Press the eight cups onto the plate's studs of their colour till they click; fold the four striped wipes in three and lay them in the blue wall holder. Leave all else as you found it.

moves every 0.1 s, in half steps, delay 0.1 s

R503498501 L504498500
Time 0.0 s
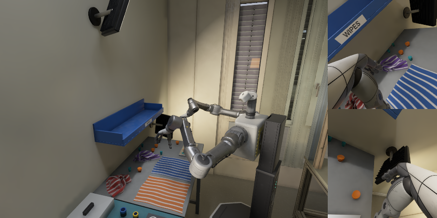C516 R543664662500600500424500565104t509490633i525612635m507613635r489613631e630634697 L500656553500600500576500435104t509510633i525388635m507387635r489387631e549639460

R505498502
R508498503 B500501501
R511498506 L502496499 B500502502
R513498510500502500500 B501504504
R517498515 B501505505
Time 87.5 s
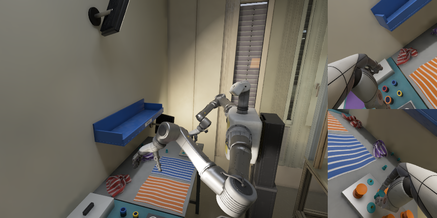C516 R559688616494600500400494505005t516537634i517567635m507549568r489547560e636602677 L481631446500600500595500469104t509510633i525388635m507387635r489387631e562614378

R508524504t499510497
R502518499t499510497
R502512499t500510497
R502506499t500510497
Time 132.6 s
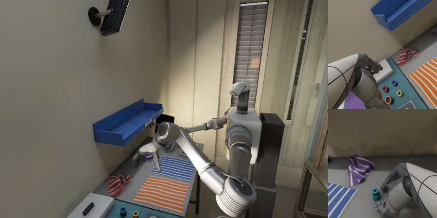C516 R505704621474574438407497536018t515526633i517575635m507547580r489543571e626658663 L481631446500600500595500469104t509510633i525388635m507387635r489387631e562614378

R499498490
R501498496
hold
hold
hold
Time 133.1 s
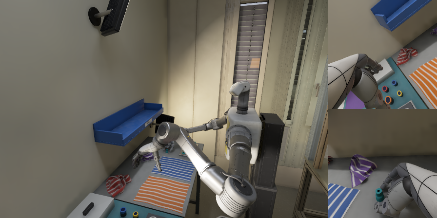C516 R504705620473574438407496536021t514525634i517576635m507547580r489543572e625659662 L481631446500600500595500469104t509510633i525388635m507387635r489387631e562614378

R502498499502500499500t500502501i499497500
Rt501506501i500493500
Rt501509500i500490500
Rt502511500i501489500
Rt501510500i500495500
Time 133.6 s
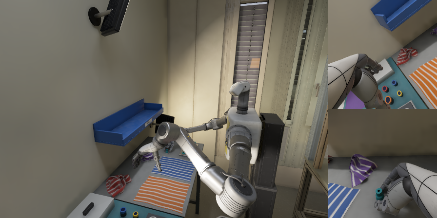C516 R504705620474574439407496536012t515530634i517570636m507547580r489543572e625658662 L481631446500600500595500469104t509510633i525388635m507387635r489387631e562614378

Rt500500499i500498499
Rt500504498i501493498m500500498r500500498
Rt500507497i502488496m500500496r500500497
Rt501511497r500500497
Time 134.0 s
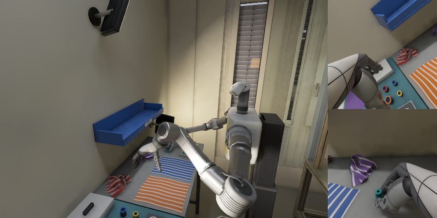C516 R505705620474575439407496536008t516533634i517566636m507547580r489543571e625658662 L481631446500600500595500469104t509510633i525388635m507387635r489387631e562614378

Rt501513497i502489497m500500497r500500497
Rt501513496i501490497m500500497r500500497
Rt501512497m500500497r500500497
Rt501511497m500500497r500500497
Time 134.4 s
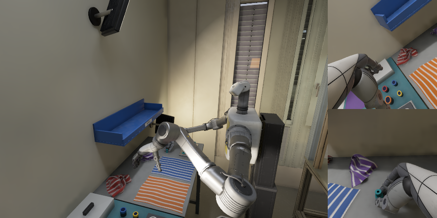C516 R504705620474575439407496536005t516534634i517564635m507547576r489543567e625658662 L481631446500600500595500469104t509510633i525388635m507387635r489387631e562614378

Rt501510497m500500497r500501497
Rt501510497m500500497r500501497
Rt501510497m500500497r500501497
R502498499t501510497m500500497
R501490497505500496500t501510497m500500497r500501498
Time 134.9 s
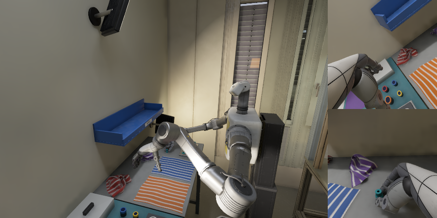C516 R504705620474575439407496536005t516535634i517564635m507548571r489545562e625658662 L481631446500600500595500469104t509510633i525388635m507387635r489387631e562614378

R499482498513500494500t501510497m500501498r500502499
R499480498522500490500t500510497
R501482497526500489500t500510497
R501486497530500488500t500510497i502490497
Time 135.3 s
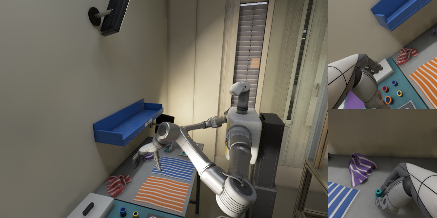C516 R504703619477580445407497535005t516535634i517564635m507549568r489546561e622654664 L481631446500600500595500469104t509510633i525388635m507387635r489387631e562614378

R501490496530500488500t500510497
R498492494530500488500t500510497
R498494494530502488500t500510497
R500494494530502490500t500510497
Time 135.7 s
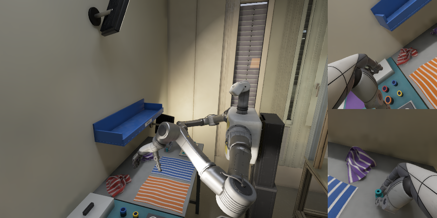C516 R504701619483591463406497535005t516535634i517564635m507549568r489547561e616650666 L481631446500600500595500469104t509510633i525388635m507387635r489387631e562614378

R500494494530500490500t500510497
R500494494530500488500t500510497
R500494494530500488500t500510497
R500496494530500488500t500510497
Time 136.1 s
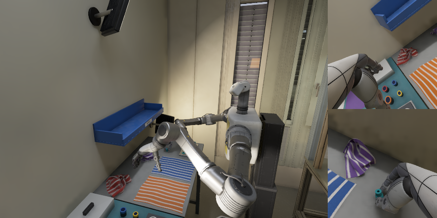C516 R504701619490598483407497536005t516535634i518564635m507549568r489547561e608648665 L481631446500600500595500469104t509510633i525388635m507387635r489387631e562614378

R500496494530502488500t500510497
R499498492530502488500t500510497
R500498494530500488500t500510497
R500500494530500488500t500510497
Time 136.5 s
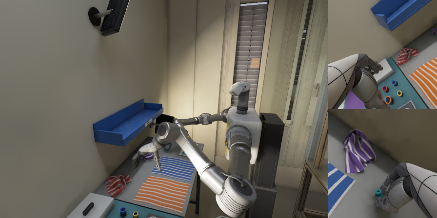C516 R504700619498600504407497536005t516535634i518564635m507549568r489547561e598646662 L481631446500600500595500469104t509510633i525388635m507387635r489387631e562614378

R500500494530500488500t500510497
R499502492530500488500t500510497e448504471
R500502494530502488500t501510497e450502470
R500504494530502488500t501510497e444488472
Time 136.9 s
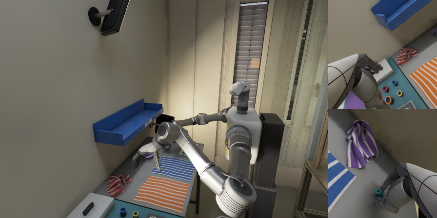C516 R504701618506597525406497535005t516535634i518564635m507549568r489547561e588645658 L481631446500600500595500469104t509510633i525388635m507387635r489387631e562614378

R500502494530500488500t501510497e439470474
R500502494530500488500t501509497e435466471
R500502494530502488500e437466469
R501502496530502488500e437466464
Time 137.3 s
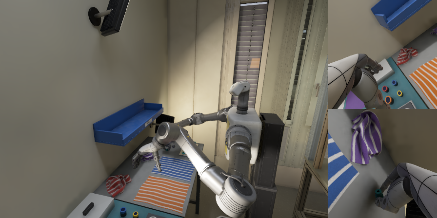C516 R504701618514589544406497535005t516535634i518564635m507549568r489547561e577641653 L481631446500600500595500469104t509510633i525388635m507387635r489387631e562614378

R501502496528500489500e440468461
R500506494528500489500e444472458
R501508496526502489500e447476457
R499508498521502493500e458482462
